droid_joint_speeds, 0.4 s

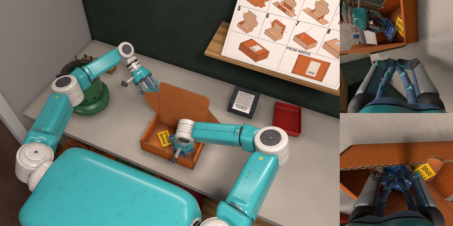R joints 93 36 -94 110 73 -62 56, 421 -45 908, 24 13 -96, 69 67 27, 9, tips 0 -10 121, 11 0 123, 0 13 123, -13 0 123. L joints 75 38 -60 47 129 -88 -39, 562 146 1006, -25 -73 -64, -58 64 -50, 5, tips 0 9 122, 6 0 122, 0 -9 122, -6 0 122. Torso joints 455. Base. Camera -163 -227 1945, 56 23 -80, 39 -92 1

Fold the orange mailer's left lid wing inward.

[0.00, 0.00, 0.00, 0.00, 0.00, 0.00, 0.00, 0.75, 0.000, -0.006, 0.001, 0.002, 0.000, 0.001, 0.000, 0.000, 0.000, 0.000, 0.000, 0.000, -0.45, 0.57, 0.15, 1.40, -0.06, 0.81, 0.56, 1.00, 0.000, 0.000, 0.000, 0.000, 0.000, 0.000, 0.000, 0.000, 0.000, 0.000, 0.000, 0.000, 0.001, 0.000, 0.000, 0.000]
